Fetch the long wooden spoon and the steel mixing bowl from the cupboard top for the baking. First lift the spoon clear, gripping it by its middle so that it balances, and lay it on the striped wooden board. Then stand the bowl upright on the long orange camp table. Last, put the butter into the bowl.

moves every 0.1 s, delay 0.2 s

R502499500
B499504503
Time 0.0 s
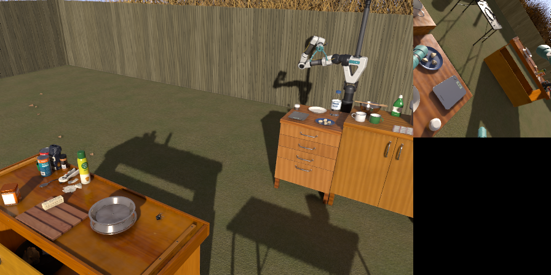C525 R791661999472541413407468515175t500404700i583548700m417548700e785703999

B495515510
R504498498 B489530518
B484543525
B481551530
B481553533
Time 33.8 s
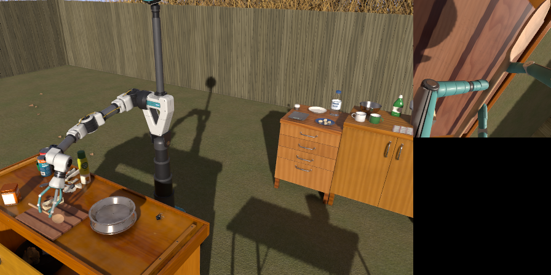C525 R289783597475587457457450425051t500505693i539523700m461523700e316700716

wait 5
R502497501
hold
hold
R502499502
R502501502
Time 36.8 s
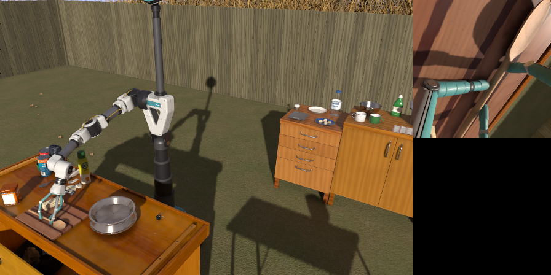C525 R289792596476586456458450424052t500505693i539523699m461525699e321704713

Rt500494502i508506500
Rt500493503i508506500m491505500
Rt500491504i508506500m491505500
Ri509505500m492504500
hold
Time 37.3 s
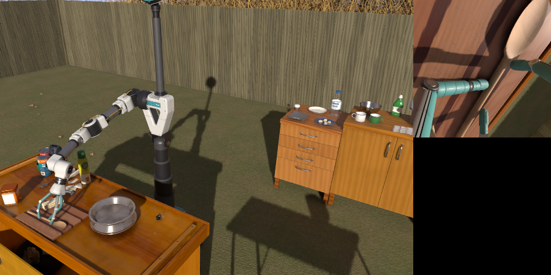C525 R289791596476586456458450425064t500504694i547528700m452531699e321704713

Rm498501500
hold
Rt500494502
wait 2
R502494503t500495502
R503486503
R503472504t500497501
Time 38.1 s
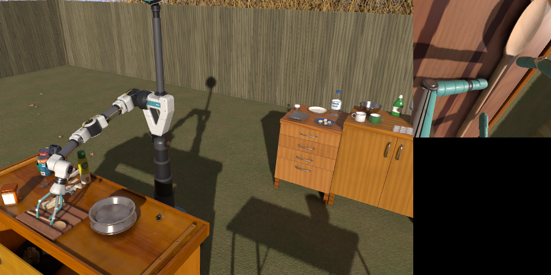C525 R289791596476586456458450425074t500503694i555533700m446534699e321704713

R504460505t500503499
R505447507t500507498m499499500
R506439510t500507498i501500500
R509434513t500506498m499499500
R512434517
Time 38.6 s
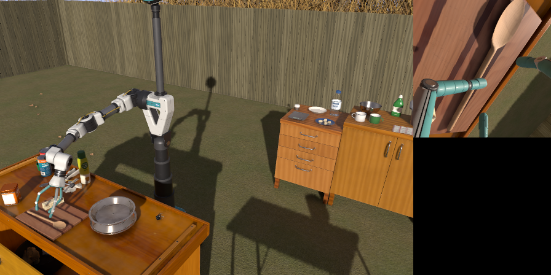C525 R290777598475586456458450425075t500503695i555533700m445534699e314698717

R515436523
R518439528t500501500
R521443533m499499500
R524447537500501500500
R526451541
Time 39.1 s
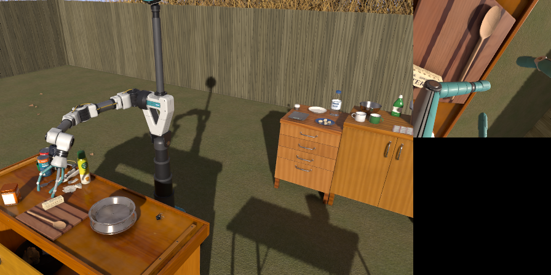C525 R295751606475586456458449425078t500508693i556533700m445533699e302685726

R528454544
R529457545
R530458546
R530458546500501500500
R530458547
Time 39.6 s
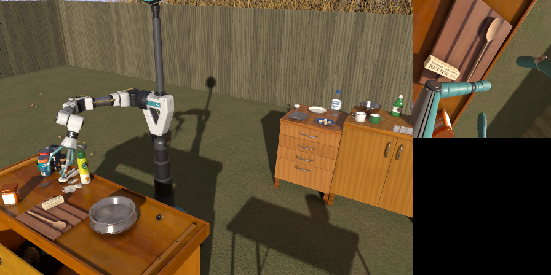C525 R305731624475586455457449426078t500508693i556533700m444532699e293674738

R530458547
R530459546
R528462543
R525466538500501501500
R520472531
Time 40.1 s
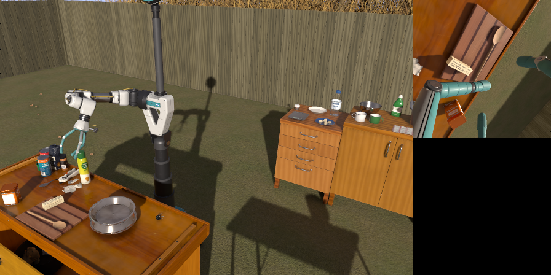C525 R317714643474585455457448426078t500508693i556533700m444532699e288665748

R516478523
R510487514
R506493507
hold
hold
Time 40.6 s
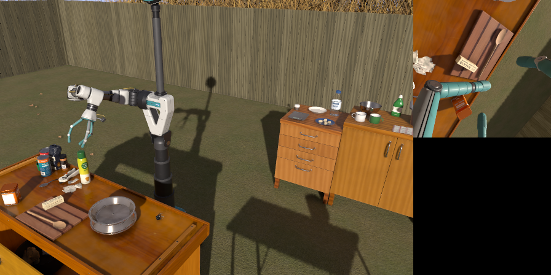C525 R324704654473585455457447427078t500508693i556533700m444532699e287660753

hold
hold
hold
R502500499
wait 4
B500501501
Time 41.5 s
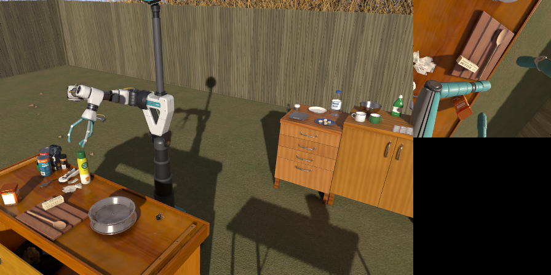C525 R324704654473585455457448427078t500508693i556533700m444532699e287659753

B498504505
B496510510
B495515516
B493520521
B491525526
B489530531
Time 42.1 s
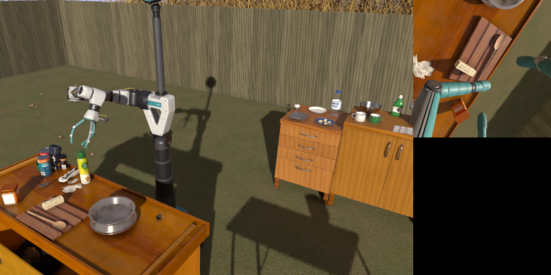C525 R330704652475585454459448426078t500508693i556533700m444532699e292659747

B487533536
B485537541
B483541545
B481545549
B479549554
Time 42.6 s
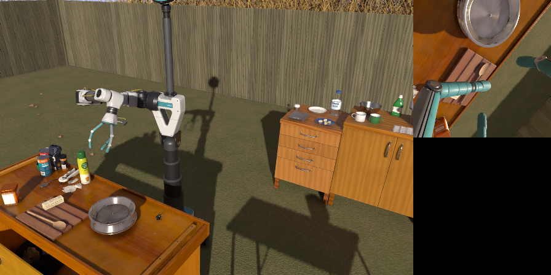C525 R364704638480585452468448421078t500508693i556533700m444532699e314659729

B478552558
B477555560
B476558563
B474561566
B473563569
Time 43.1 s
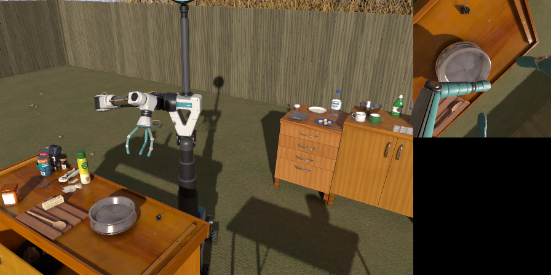C525 R422704627491585449485448416078t500508693i556533700m444532699e353659705

B472564571
B472566573
B471567574
B471568574
B470568575
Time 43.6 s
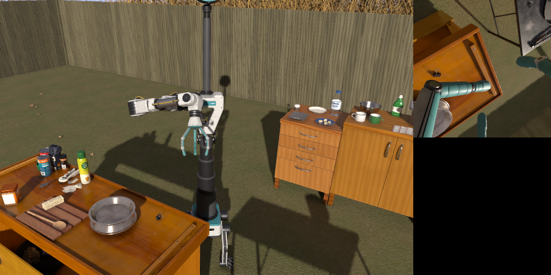C525 R496704630505585448508448415078t500508693i556533700m444532699e409659688

B470568575
B470568575
B471567574
B471566573
B472565572
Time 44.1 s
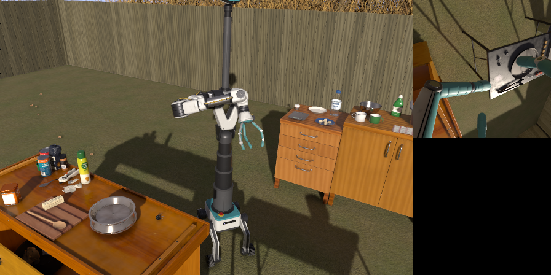C525 R573704656519585451532448421078t500508693i556533700m444532699e472659687

B472563570
B473561568
B475559565
B477557562
B477554559
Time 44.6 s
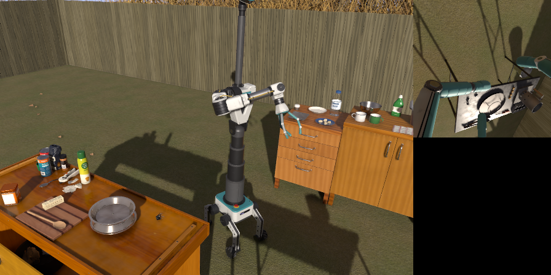C525 R635704699531585458552448432078t500508693i556533700m444532699e530659702

B479550555
B481547551
B482543547
B484540543
B486535539
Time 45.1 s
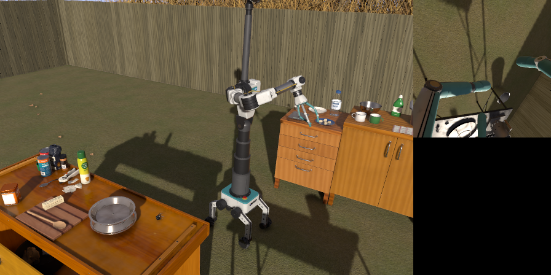C525 R676704745540585466565448445078t500508693i556533700m444532699e573659725

B488531534
B489526529
B492522523
B494517518
B496512513
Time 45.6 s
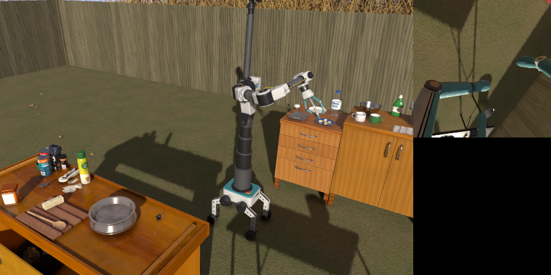C525 R697704779544585472572448455078t500508693i556533700m444532699e597660744

B497507508
B499502504
B504498505
B510495511
B516493519
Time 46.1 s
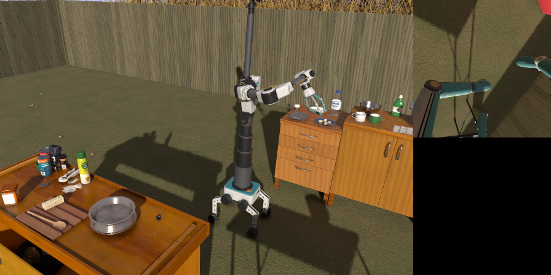C525 R703704790545585474574448458078t500508693i556533700m444532699e604660751

B521491527
B527489534
B533487540
B539485547
B544483553
